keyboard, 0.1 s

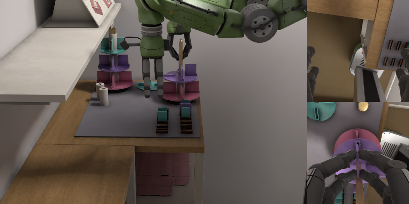R 95 548 1836, 2 100 -3, 100 -2 7, 0, tips 18 -7 146, 18 7 146, -18 7 146, -18 -7 146. L -7 489 1351, 0 100 0, -6 0 100, 126, tips 18 74 147, 18 -74 147, -18 -74 147, -18 74 147. Base. Camera 721, 0 37 93, 100 1 0

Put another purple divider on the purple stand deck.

R> f1
